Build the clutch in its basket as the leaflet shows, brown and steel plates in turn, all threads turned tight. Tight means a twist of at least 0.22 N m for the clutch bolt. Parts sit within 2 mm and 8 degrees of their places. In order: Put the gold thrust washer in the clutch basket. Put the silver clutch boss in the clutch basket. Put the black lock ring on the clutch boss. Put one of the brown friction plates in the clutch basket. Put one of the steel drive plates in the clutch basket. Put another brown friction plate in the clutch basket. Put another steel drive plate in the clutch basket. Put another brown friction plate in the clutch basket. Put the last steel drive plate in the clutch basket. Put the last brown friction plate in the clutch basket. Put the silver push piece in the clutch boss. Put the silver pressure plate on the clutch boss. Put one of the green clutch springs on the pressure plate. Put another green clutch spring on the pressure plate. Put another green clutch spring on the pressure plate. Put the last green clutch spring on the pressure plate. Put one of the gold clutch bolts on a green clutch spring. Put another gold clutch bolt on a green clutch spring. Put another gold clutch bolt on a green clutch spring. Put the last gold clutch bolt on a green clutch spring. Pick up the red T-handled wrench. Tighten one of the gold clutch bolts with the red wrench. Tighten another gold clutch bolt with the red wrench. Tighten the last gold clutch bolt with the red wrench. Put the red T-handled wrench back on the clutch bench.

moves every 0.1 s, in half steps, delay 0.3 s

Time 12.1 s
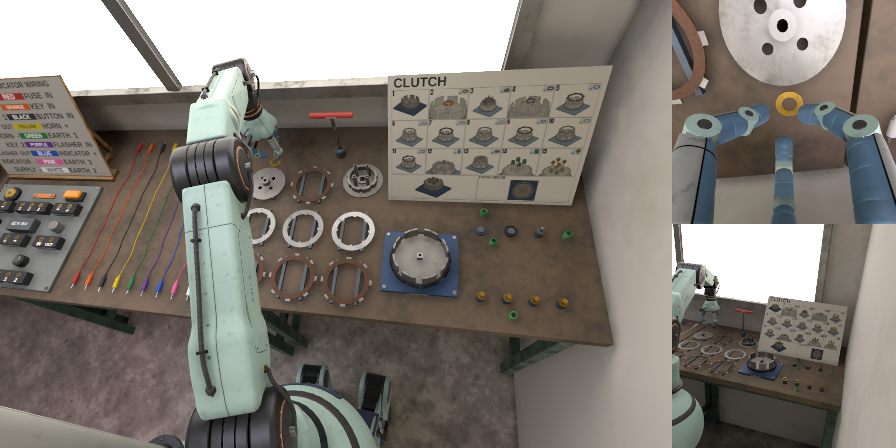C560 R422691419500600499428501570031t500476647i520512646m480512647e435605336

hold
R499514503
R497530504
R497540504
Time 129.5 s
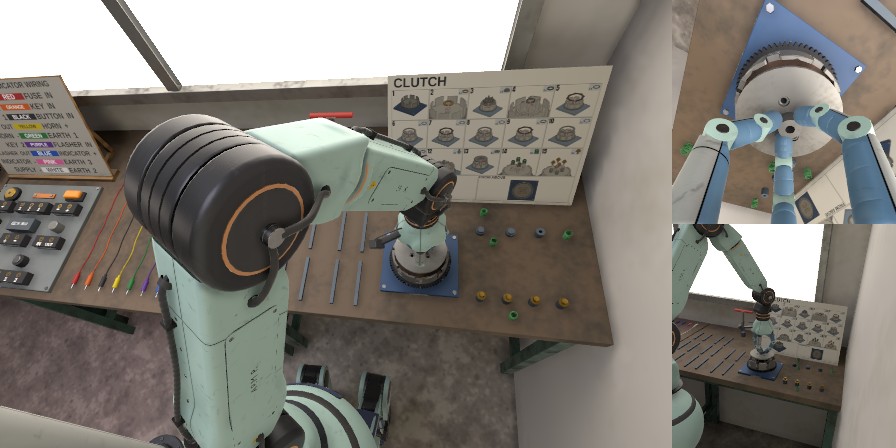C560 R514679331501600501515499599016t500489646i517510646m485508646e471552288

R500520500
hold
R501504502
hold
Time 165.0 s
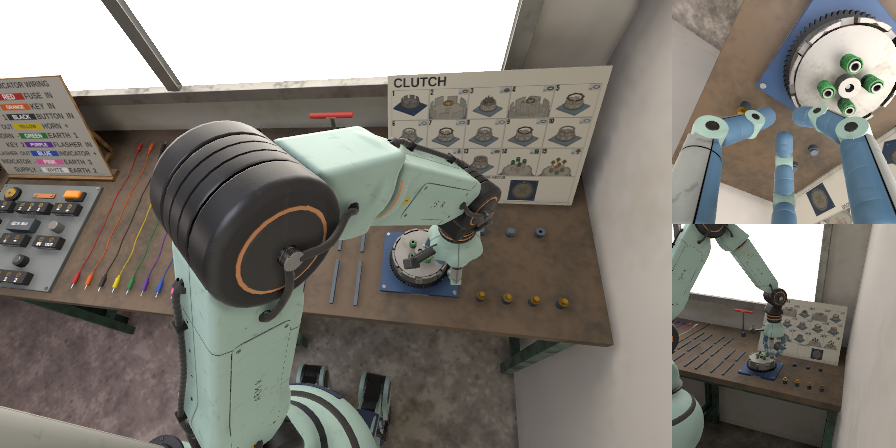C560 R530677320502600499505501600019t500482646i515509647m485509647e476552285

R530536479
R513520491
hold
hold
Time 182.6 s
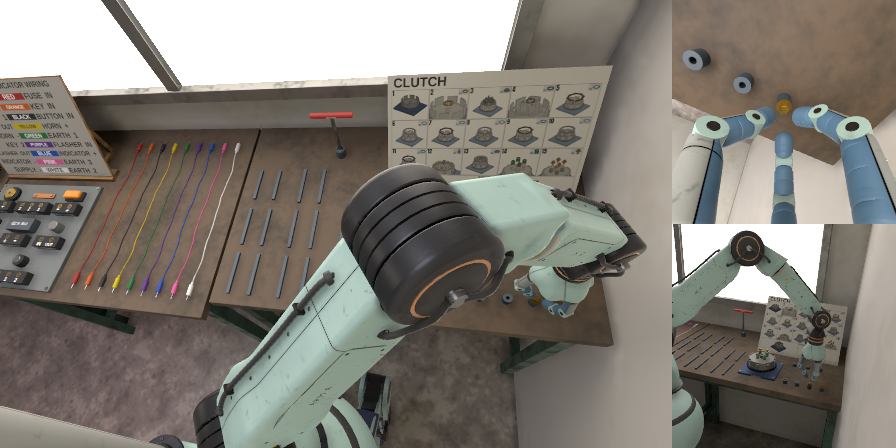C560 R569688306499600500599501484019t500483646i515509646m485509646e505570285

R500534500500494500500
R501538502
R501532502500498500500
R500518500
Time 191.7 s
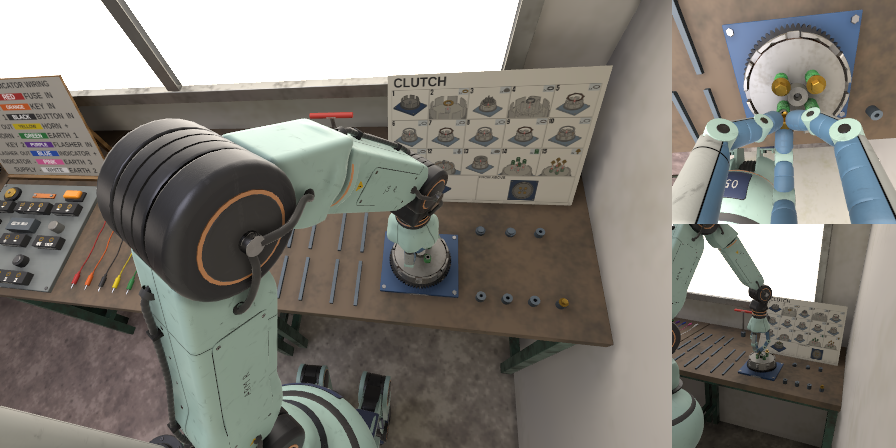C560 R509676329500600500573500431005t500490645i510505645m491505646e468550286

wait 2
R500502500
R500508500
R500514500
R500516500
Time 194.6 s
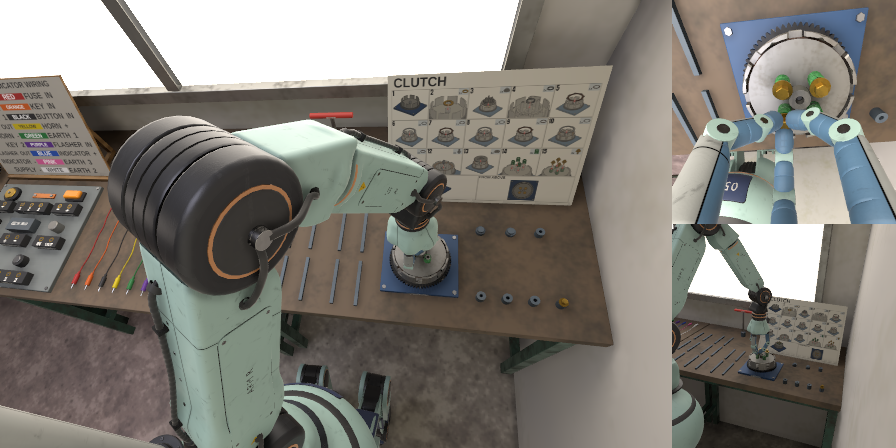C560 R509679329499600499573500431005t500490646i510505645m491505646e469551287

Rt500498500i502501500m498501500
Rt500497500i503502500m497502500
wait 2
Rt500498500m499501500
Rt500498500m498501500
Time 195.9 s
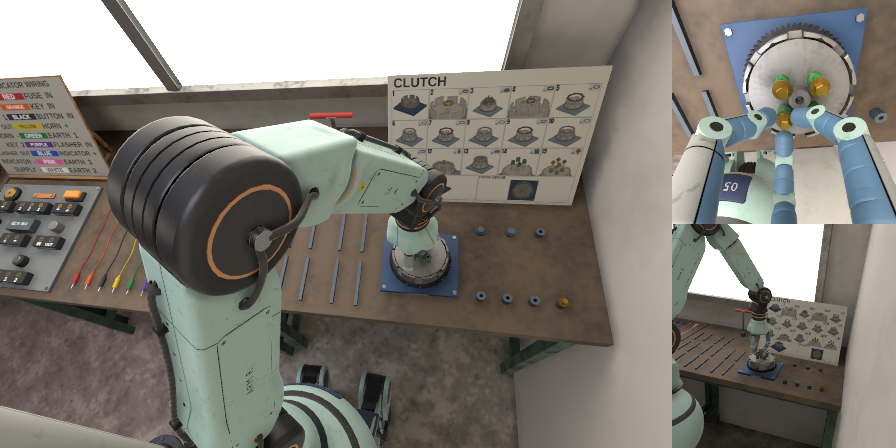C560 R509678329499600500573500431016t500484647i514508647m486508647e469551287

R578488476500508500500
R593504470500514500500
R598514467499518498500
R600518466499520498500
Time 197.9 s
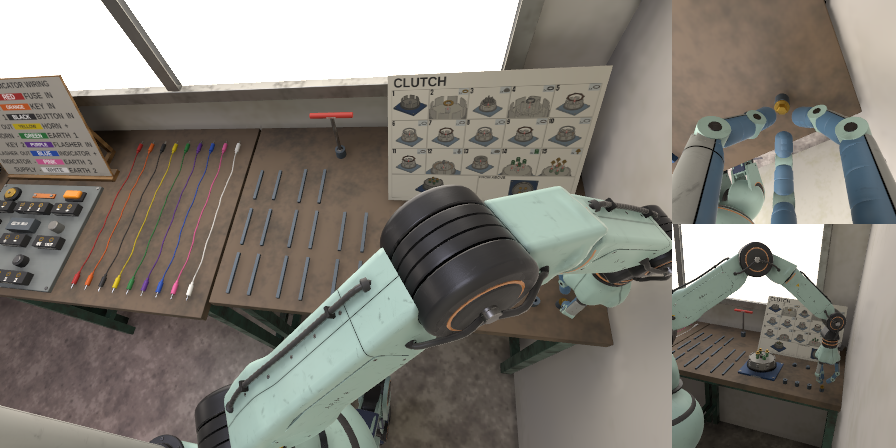C560 R582689304500600500537500407018t500483647i515509647m485508647e513577284

R499536503
R500530500
R499518498
R500506500
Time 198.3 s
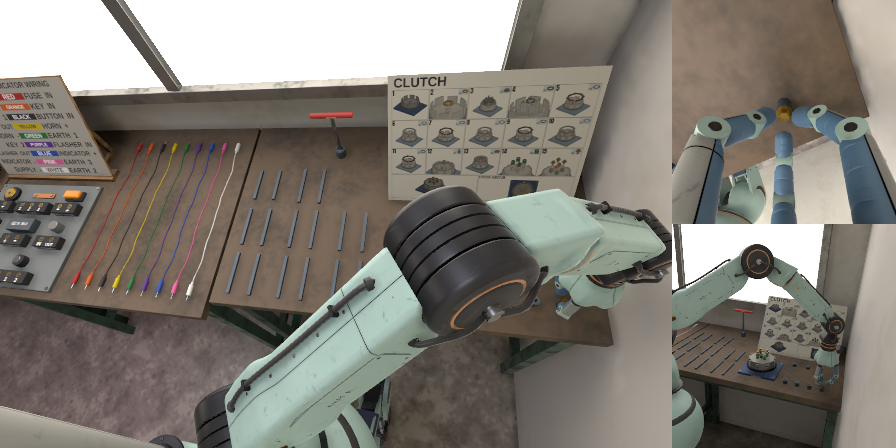C560 R582693304500600499536500407018t500483647i515509647m485508647e514579284

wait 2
Rt500506500i496497500m504498500
hold
Rt500506500i496497500m505497500
Rt500502499i498499499m502499499
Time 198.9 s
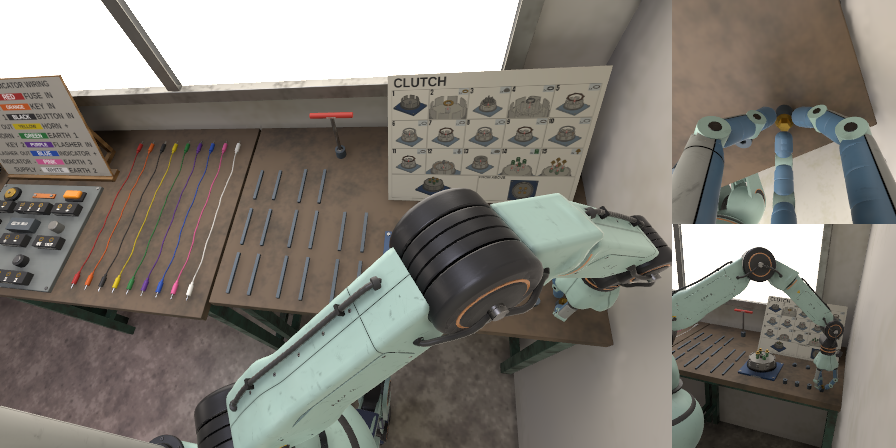C560 R582696304500600500536500407018t500483647i515509647m485508647e515581285

Rt500505497i494497496m506497496
Rt500506496i493496495m507496495
Rt500506497i493496496
Rt500505498m506497498
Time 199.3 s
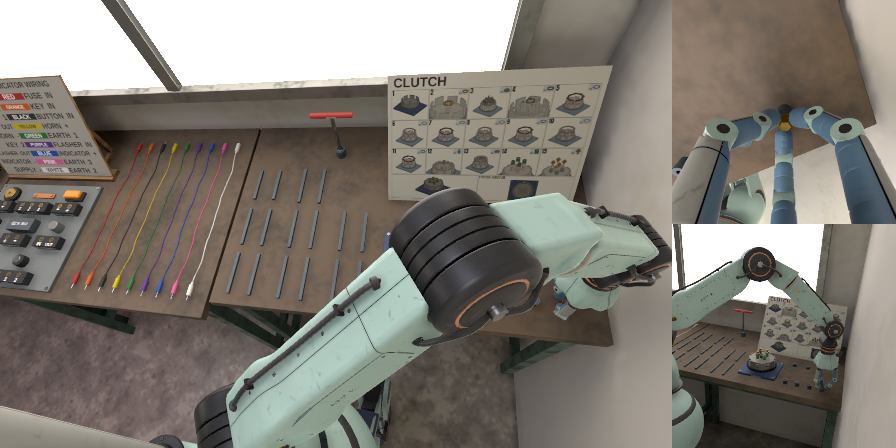C560 R582696304500600500536500407008t500489646i511506646m489506646e515581285

Rt500505498i493496497m507496497
Rt500506497i492495496m508496496
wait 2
R500494500
R500480500
R500460500
R498444501
R479440507
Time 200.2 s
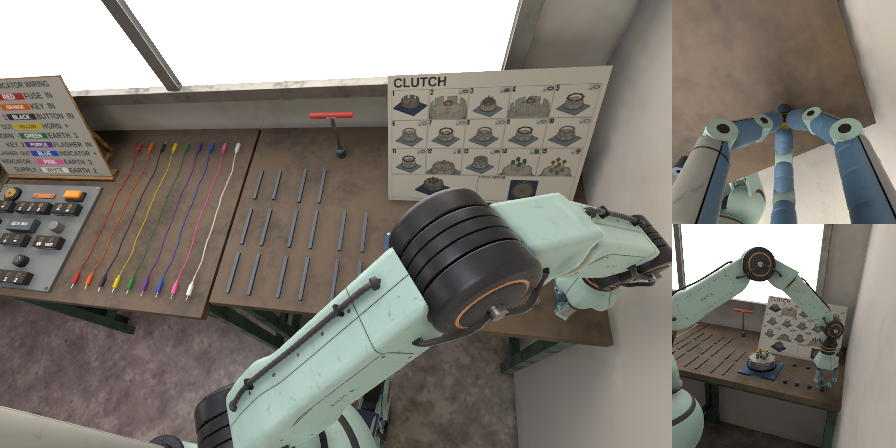C560 R582695304500600499536500407006t500490646i510505645m490506645e515580285

R446448518500496500500
R421460530500492500500
R407468535498490501500
R405476534498488501500
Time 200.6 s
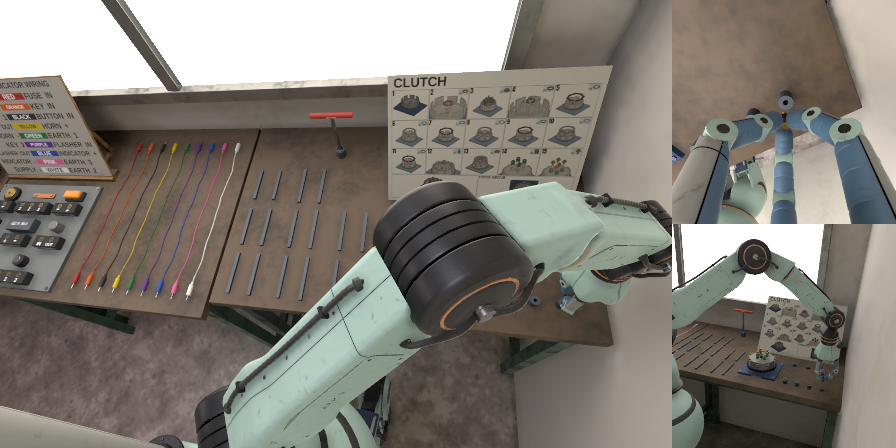C560 R580685305500600500536500407006t500490646i510505645m490506645e510574284

R405480534501486502500i491496496
R403482535501486502500
R403484535499486503500
R403486535499486503500
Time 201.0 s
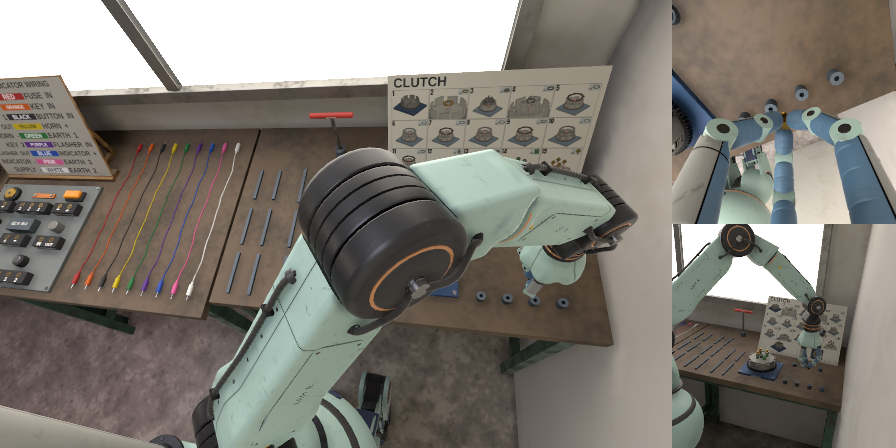C560 R561677312501600499543499410006t500490646i510505645m490506645e496563285

R401488536501486502500
R405492534501488502500
R408496532499490503500
R426504527499494503500
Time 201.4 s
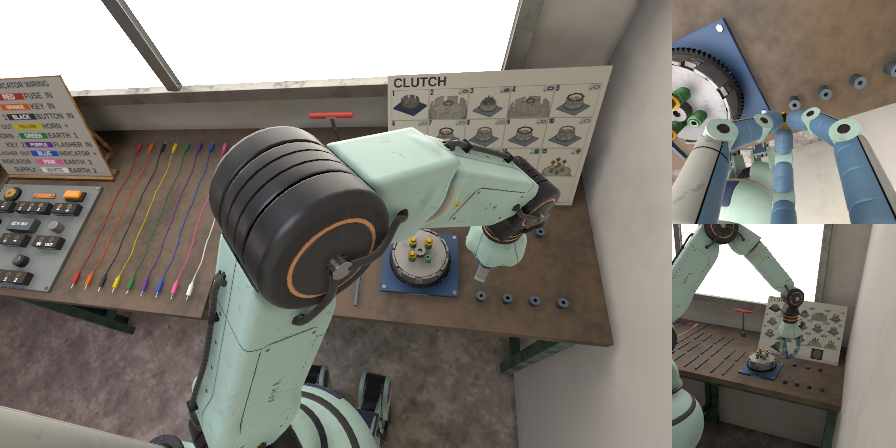C560 R540674319500600499552499415006t500490646i510505646m490505645e482555286

R449510519501496502500
R472512511
R489506504
hold
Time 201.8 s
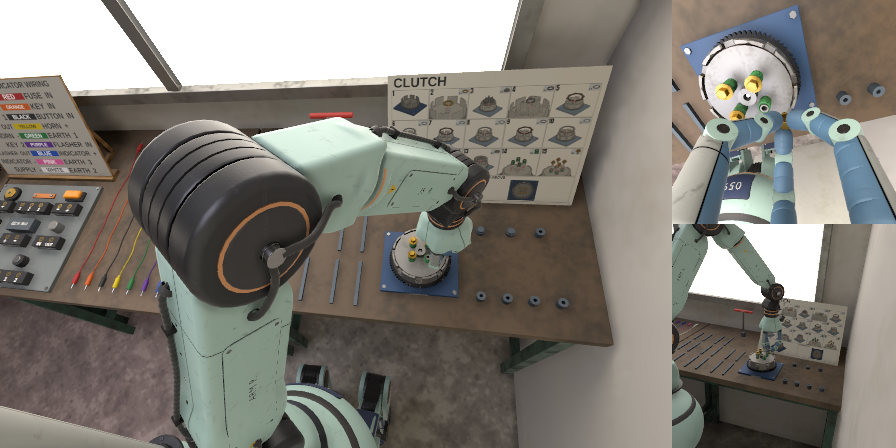C560 R521673326500600499558499419006t500490646i510505646m490505645e472551285

hold
hold
R503502501
R501506502
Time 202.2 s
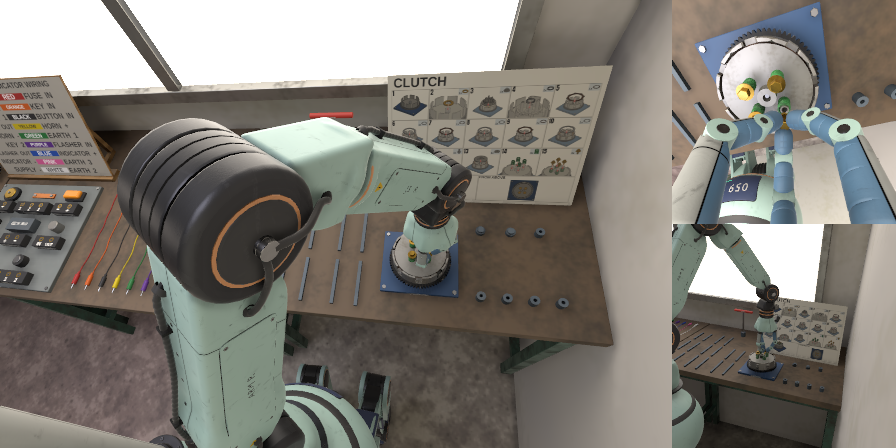C560 R517675328500600500559500419006t500490646i510505646m490505645e471551286

R501512502
R500516500
R500516500
R500512500
R500506500
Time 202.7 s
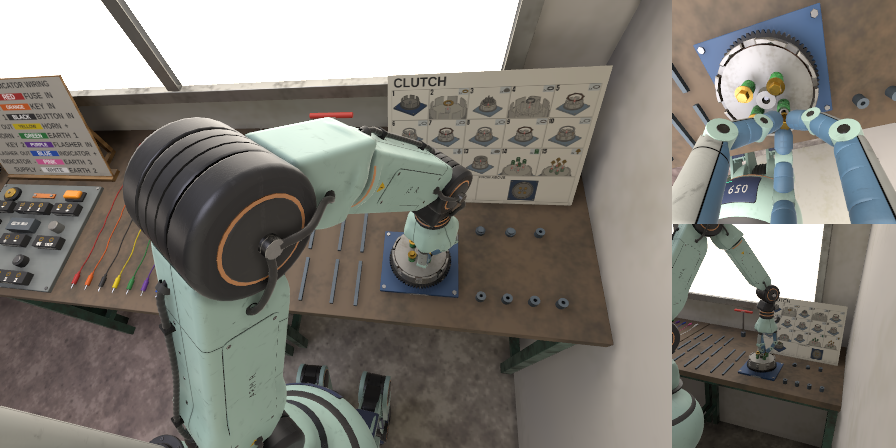C560 R517676328500600500559500419006t500490646i510505646m490505645e472552286

hold
hold
Rt500503499i496498498m504498498
Rt500501500i499500500m501500500
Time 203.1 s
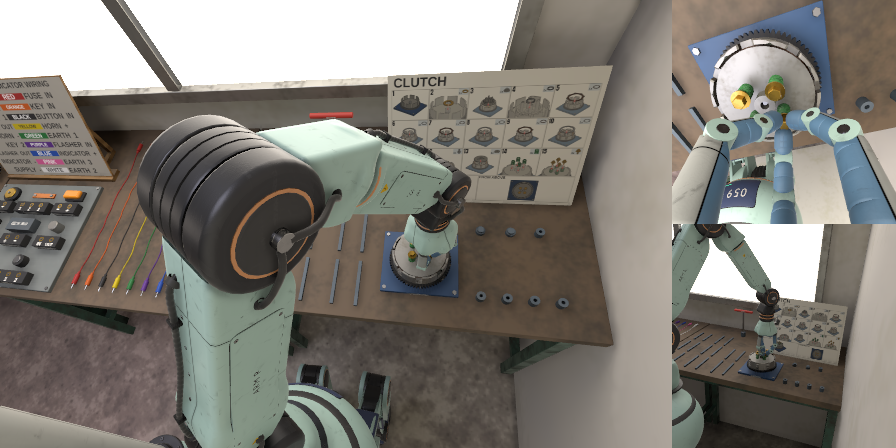C560 R517679328499600500559500419006t500490646i510505646m490505645e473553288

Rt500498500i502501500m498501500
Rt500497500i503502500m497502500
hold
Ri501501500
Rt500498500i501501500
Rt500498500i501501501m499501501
Rt500498500i502501501
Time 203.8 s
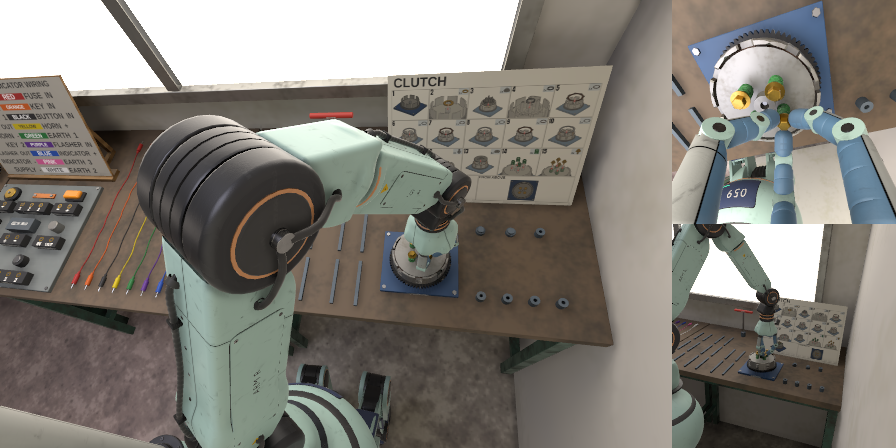C560 R517678328500600500559500419012t500487646i512507646m487507646e473553288

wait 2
R500482500t500487500i511506500m490506500
R497462504t500480500i517510500m483510500
R487454523500492500500
R475454546500478500500t500490500
R469464560500458500500
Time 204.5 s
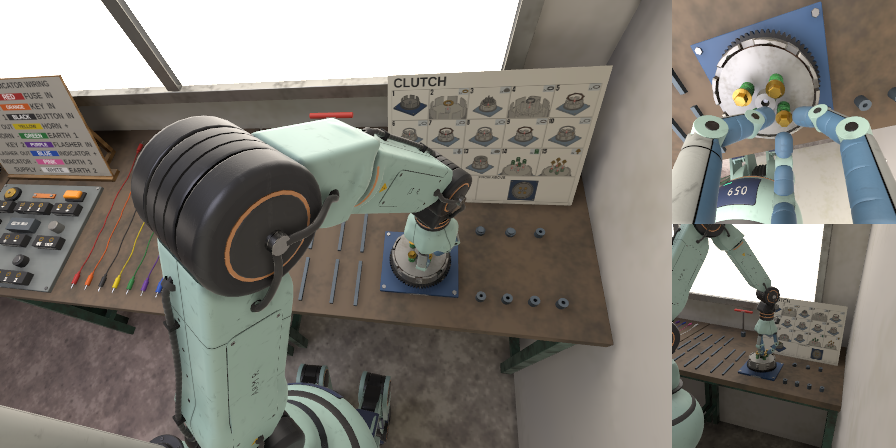C560 R517676328500600500559500419026t500478646i518510647m482510646e472552287

R465474565498440501500
R467482561498428501500
R471486555501420502500
R472488549501416502500
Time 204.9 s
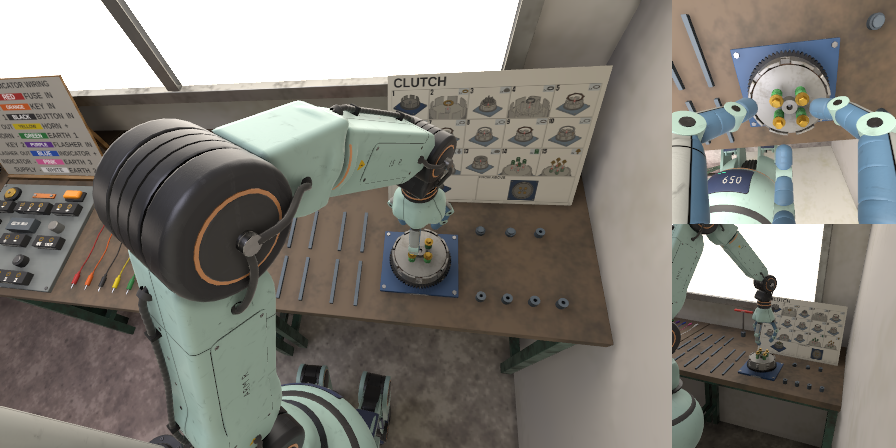C560 R512667338500600499576500435055t500464646i531518647m469518647e468550286

R474488548501414502500
R475488550501416502500
R474490548502416499500
R474490548502416499500
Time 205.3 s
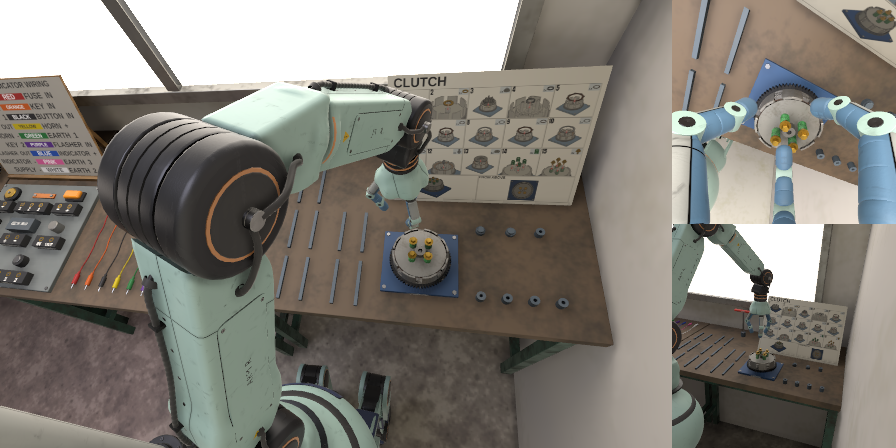C560 R506664348500600499598500482056t500464646i531518647m469518647e466552290

R474490548501414502500
R474490548501416502500
R474490548500416500500
R474490548500414500500
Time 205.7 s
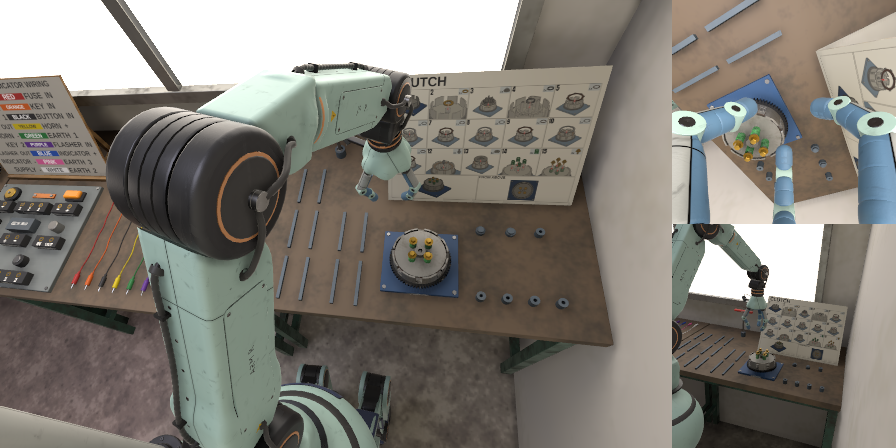C560 R500661361500600499586500551056t500464646i531518647m469518647e465554294

R474490548500414500500
R474492548501416502500
R473492551501416502500
R474492548502416499500
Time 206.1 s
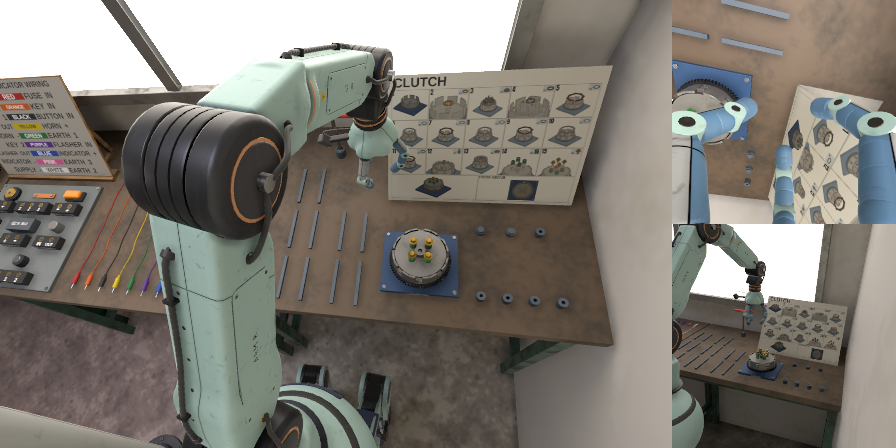C560 R495659371500600499538501592056t500464646i531518647m469518647e464557299

R474490548502416499500
R474492548500414500500
R475492550501414502500
R473494551501416502500
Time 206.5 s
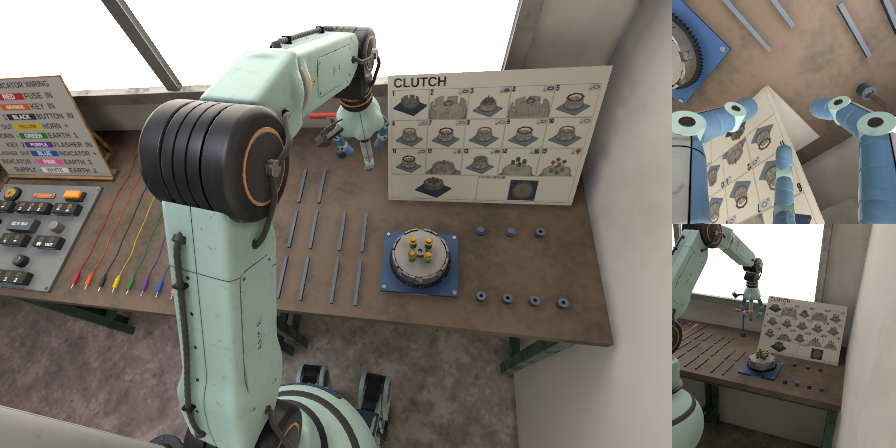C560 R489657382500600499476501597056t500464646i531518647m469518647e463561305

R472494549500416500500
R474494548502416499500
R474494548503416501500
R473494551501416502500
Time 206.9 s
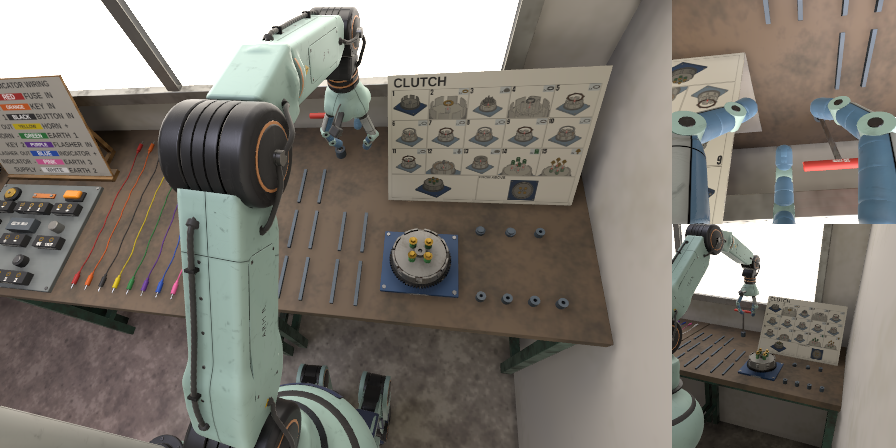C560 R483656393500600499422500563056t500464646i531518647m469518647e462567312

R469494556500418500500
R467496564502428499500
R464498568502442499500
R469504560500462500500
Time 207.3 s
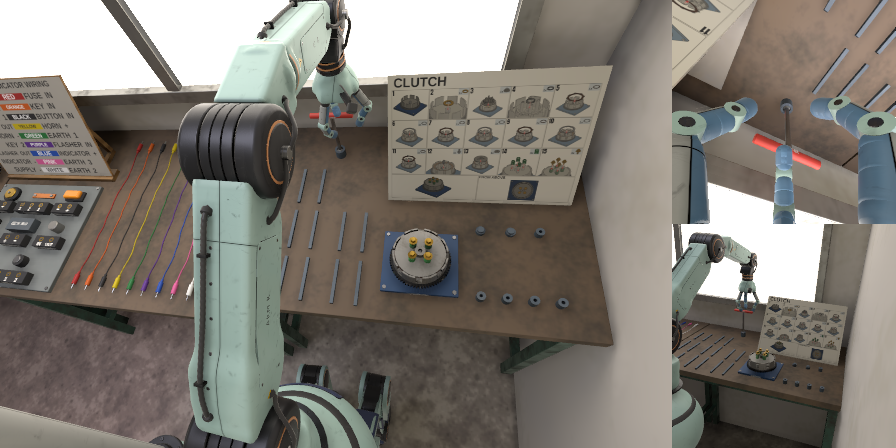C560 R477654404499600499400499505056t500464646i531518647m469518647e461574319

R477510545501482502500
R488508525503494501500
hold
R498500501500500500500
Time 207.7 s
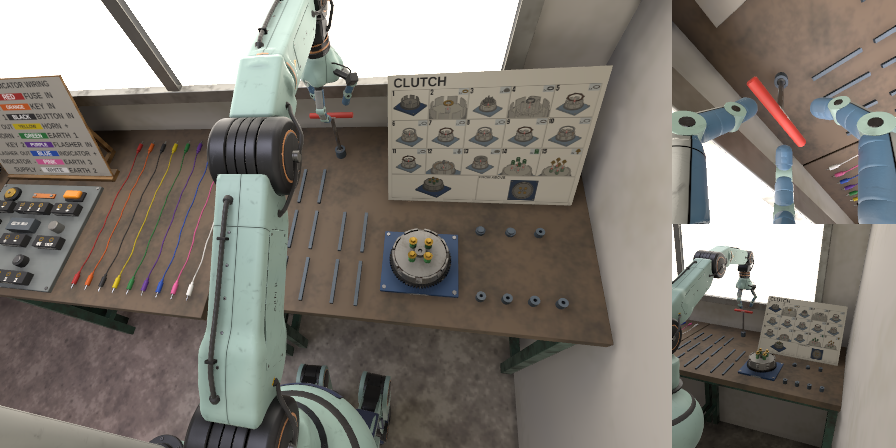C560 R470654417500600499405500468056t500464646i531518647m469518647e458591330

hold
R500502500
hold
hold
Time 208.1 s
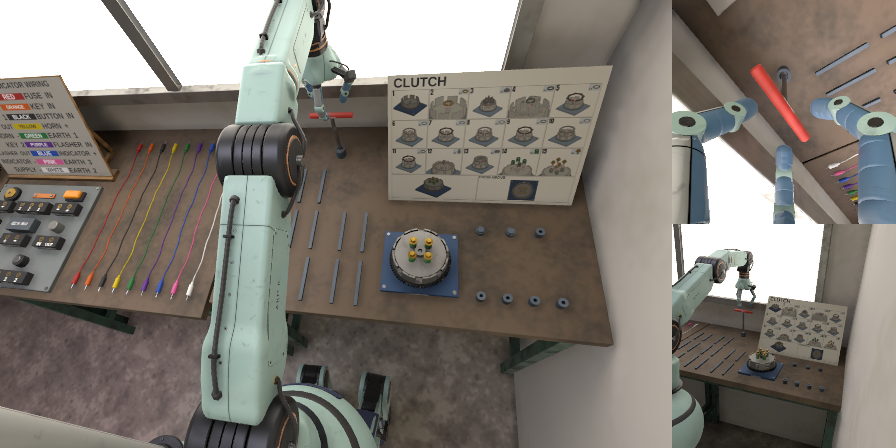C560 R469655419500600499406500466056t500464646i531518647m469518647e458596333

R501516502
R501532502
R500542500
R500542500
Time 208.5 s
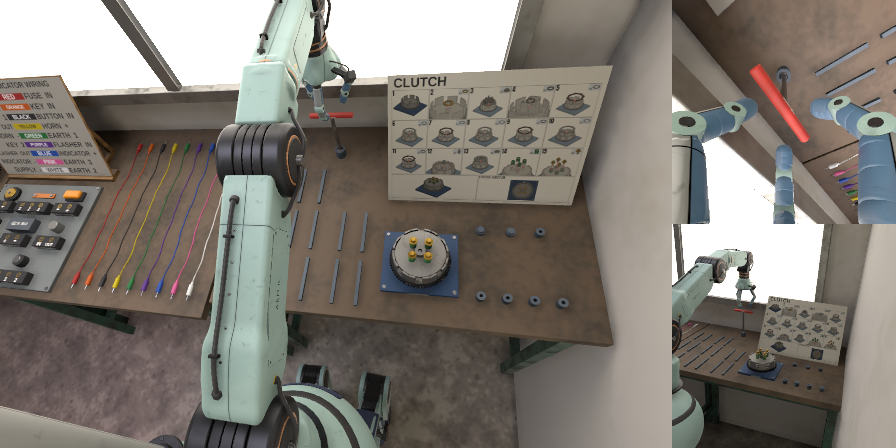C560 R469655419500600499406500466056t500464646i531518647m469518647e458596333

R500544500
R501544502
R500536500
R498526501
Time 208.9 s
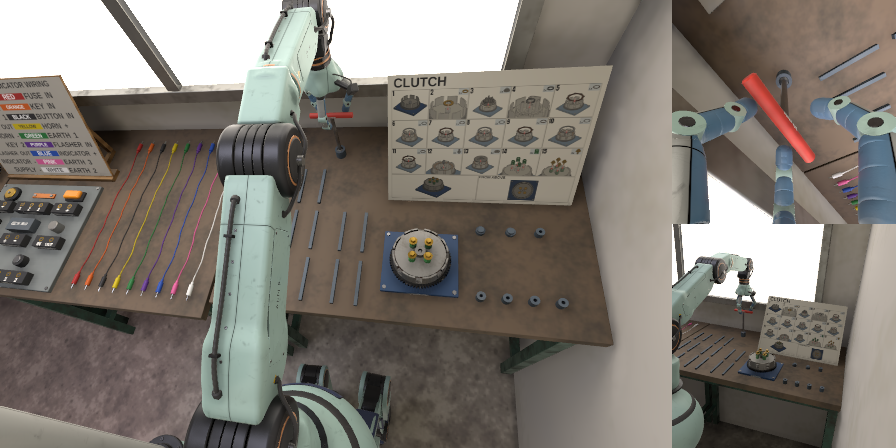C560 R469663419500600499406499466056t500464646i531518647m469518647e458597333

hold
R500504500
hold
hold
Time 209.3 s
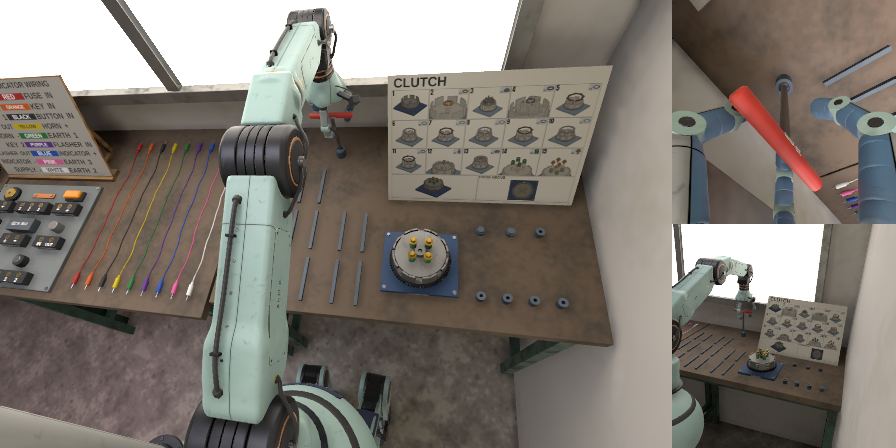C560 R469671419500600499406499466056t500464646i531518647m469518647e458598334

Rt500504500i496497500m504497500
hold
Rt500504500i496497500m504498500
Rt500504500i496498500m504498500
Rt500504500i496498500m504498500
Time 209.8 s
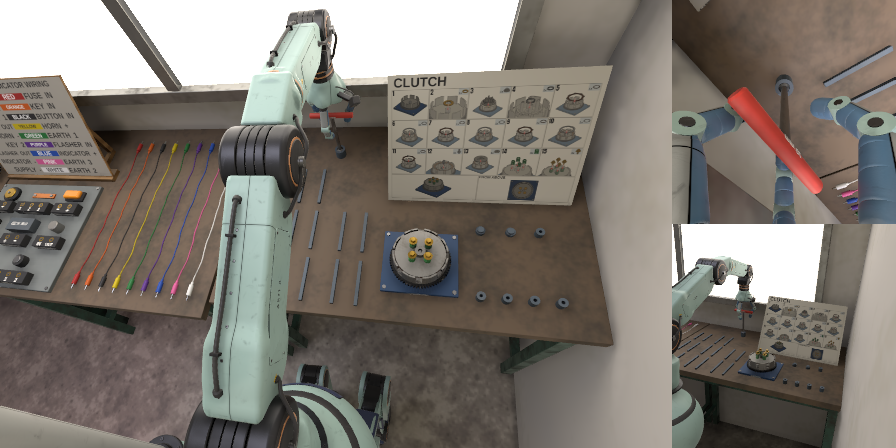C560 R469672419500600499406500466055t500465646i530518647m469518647e458598334

Rt500504500i496498500m504498500
Rt500504500i496498500m504498500
Rt500504500i496498500m504498500
Rt500504500i496498500m504498500
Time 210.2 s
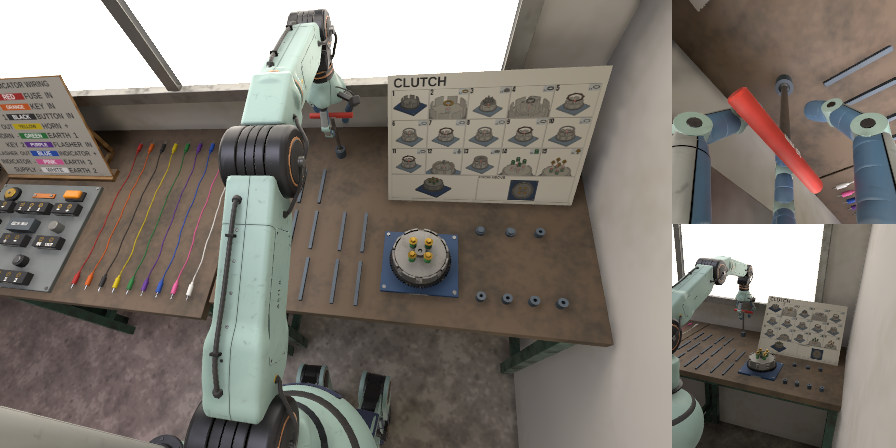C560 R469671419500600499406500466043t500470646i525515647m474515647e458598334

Rt500504500i496497500m504498500
Rt500504500i496497500m504497500
Rt500504500i496497500m504497500
Rt500504500i495498500m504497500
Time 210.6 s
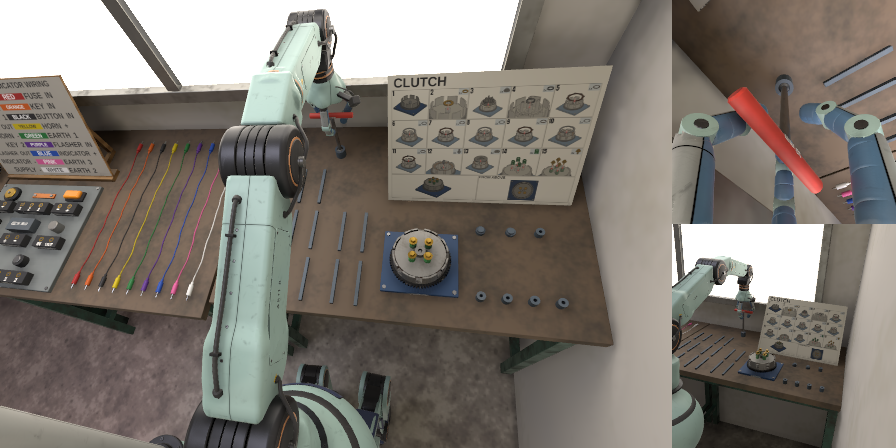C560 R469671419500600499406500466033t500475646i521512647m479512647e458598334

Rt500504500i495498500m504498500
Rt500504500i495498500m505498500
Rt500504500i495497500m505498500
Rt500504500i495497500m505497500
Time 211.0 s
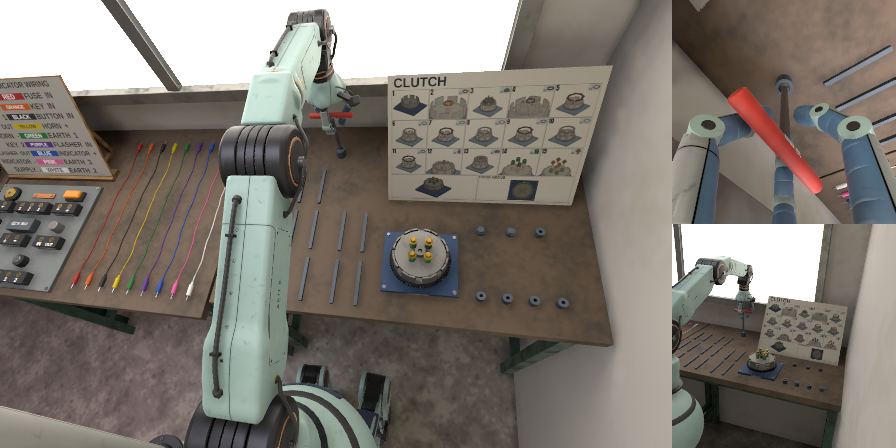C560 R469671419500600499406500466023t500480646i516509647m483509647e458598334

Rt500504500i495497500m505497500
Rt500504501i495497500m505497500
Rt500504500i499499499m501500499
Rt500501500i497499499m502499499
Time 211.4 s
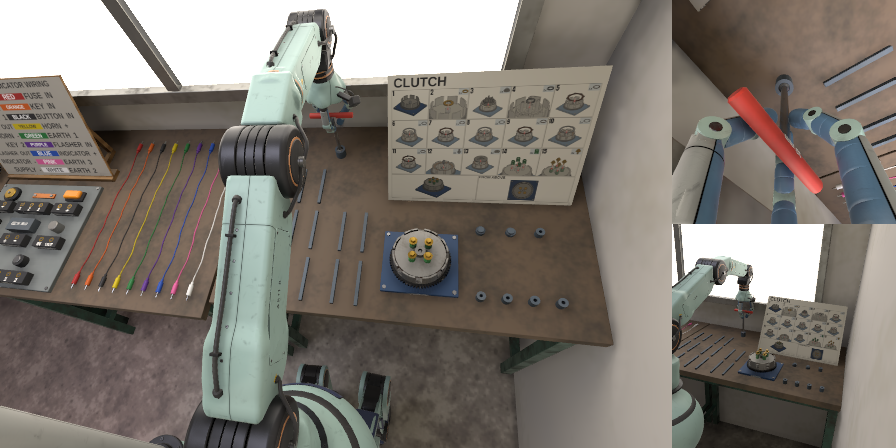C560 R469671419500600499406500466012t500485646i511507647m488507647e458598334

Rt500504497i492495495m507496496
Rt500507496i487492493m513492493
Rt500511494i484490490m516491490
Ri485492490m515492491
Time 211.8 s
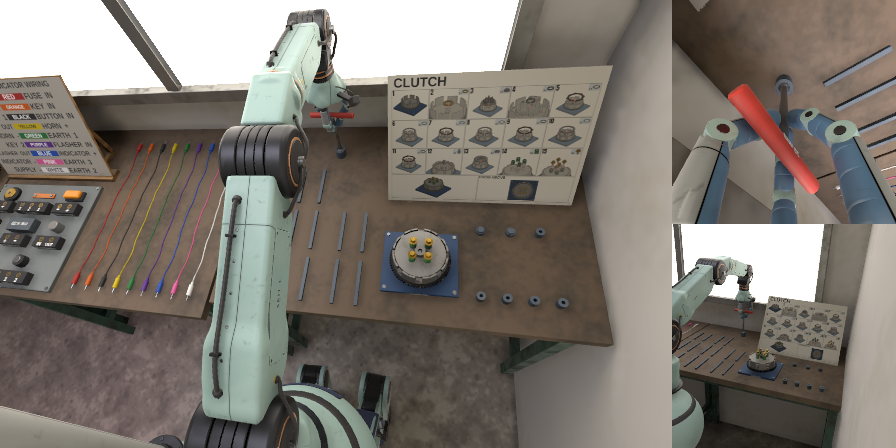C560 R469671419500600499406500466008t500488647i510506648m490506647e458598334

Ri485492491
Rm514492492
Ri486492491
hold
R500496500
R500482500
R500464500
R502448499
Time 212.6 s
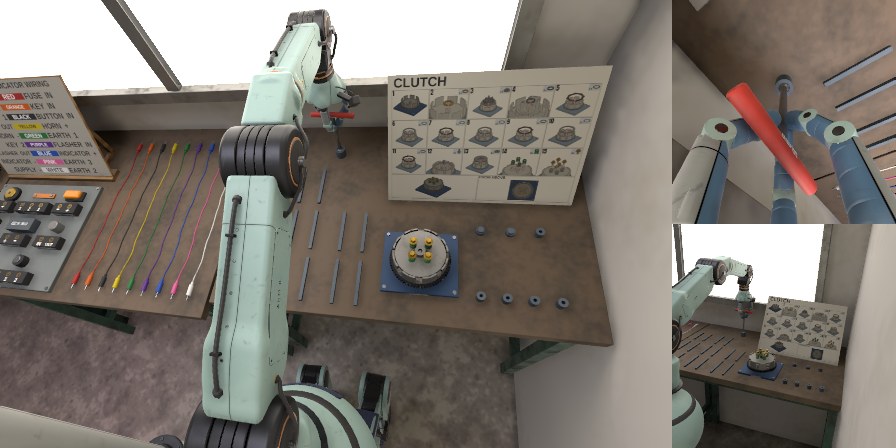C560 R469672419500600499406499466005t500488646i508505647m492505647e458598334

R505438493
R522444465
R542456431
R551464410500502500500
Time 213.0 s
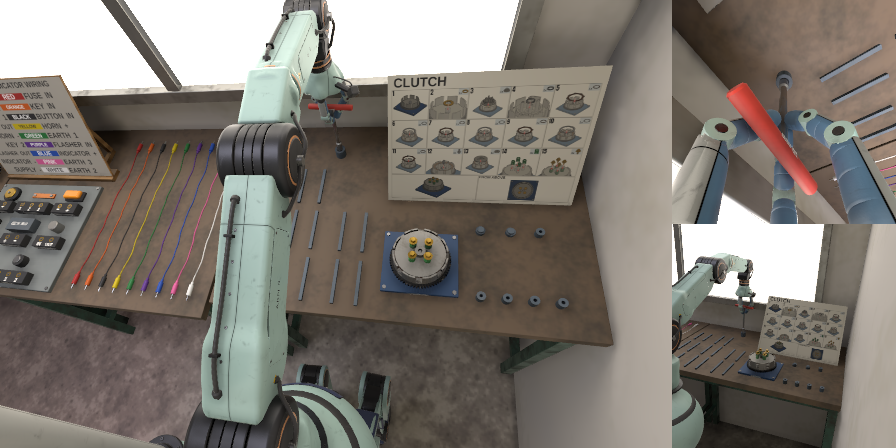C560 R469665419500600499406500466005t500488646i508505647m492505647e458596333

R554472407500504500500
R554476407
R556478407497504499500
R556478407497504499500
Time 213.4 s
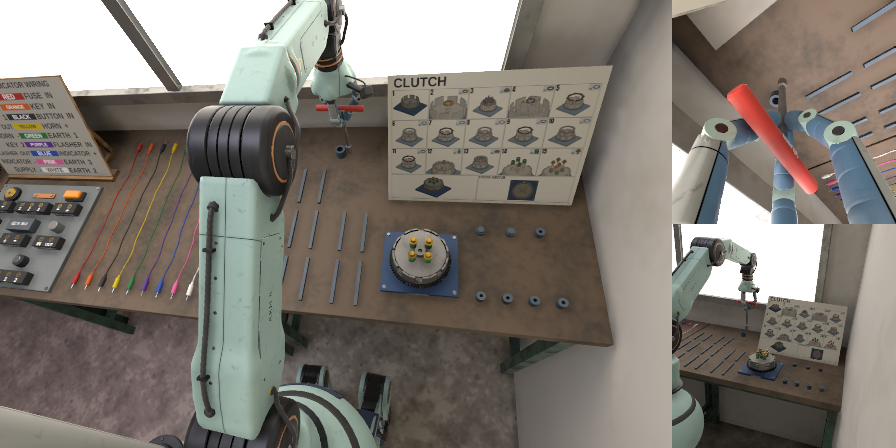C560 R478654404500600500405500467005t500488646i508505647m492505647e461578322

R556480407499504498500
R555482406499504498500
R554484407498504501500
R555484408498504501500
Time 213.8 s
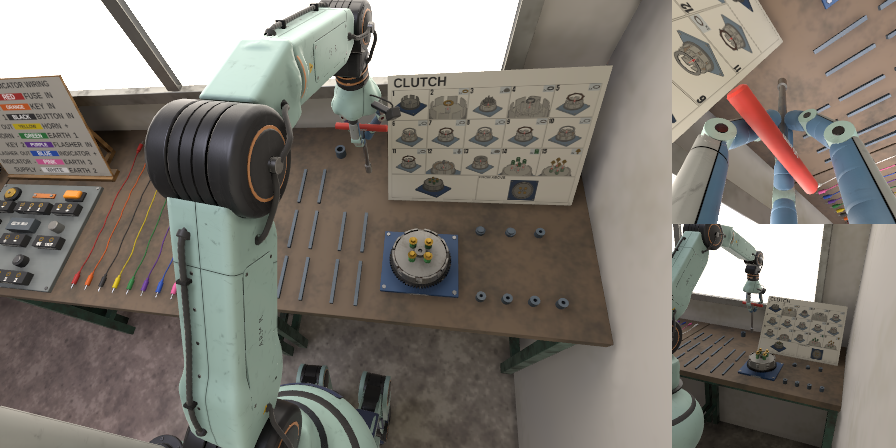C560 R491650384500600500405500470005t500488646i508505647m492505647e463562307

R556486407497504499500
R556488407497504499500
R556490407
R556492410499502498500i487491491
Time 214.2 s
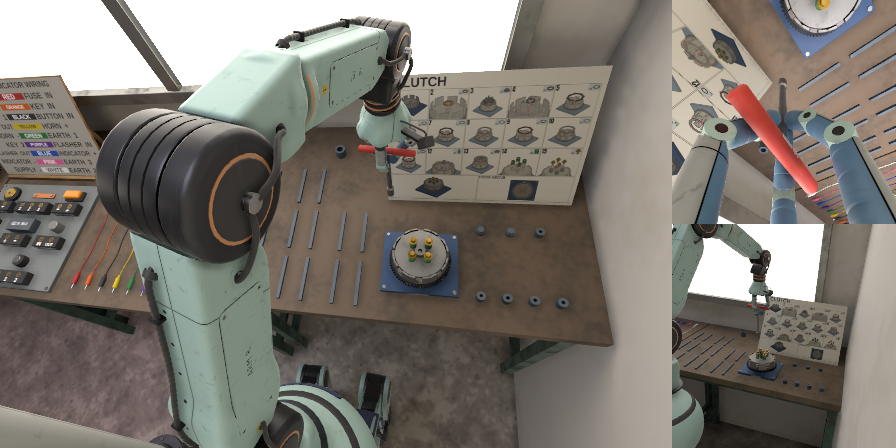C560 R502646363499600500404499473005t500488646i508505647m492505647e464553293

R551496418499502498500
R537504439
R525508459
R513506482
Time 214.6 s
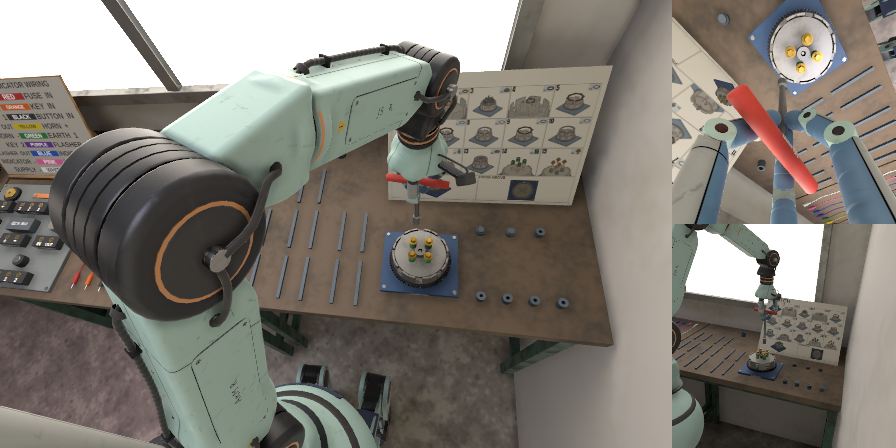C560 R514645343500600500403500475005t500488646i508504647m492505647e464548282

R504502495
R500500500
hold
hold
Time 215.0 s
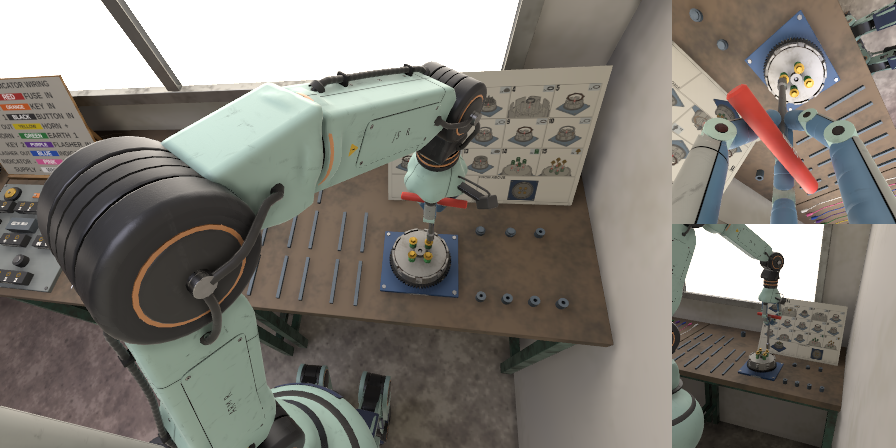C560 R519646336500600500403500475005t500488646i508504647m492505647e464546279

R497504499500496500500
R495506498500492500500
R496504500
R498502501
R500506500
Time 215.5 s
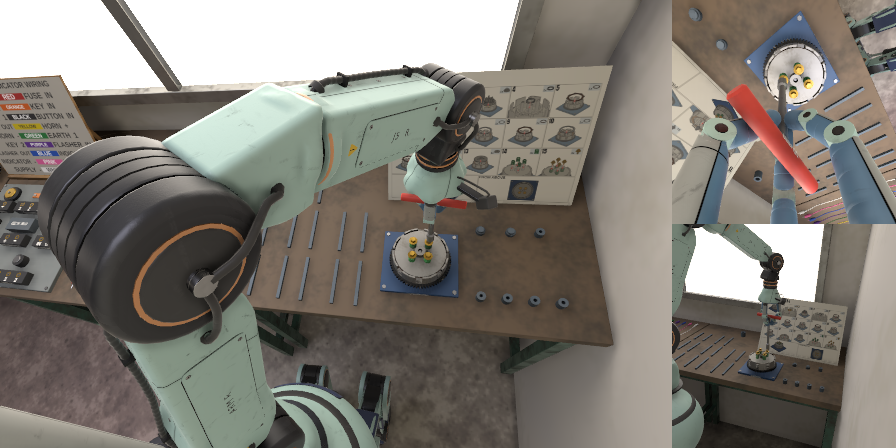C560 R518647335500600500404500473005t500488646i508504647m492505647e464546279

R500510500500502500500
R500510500500514500500
R500506500500532500500
R501502502500568500500
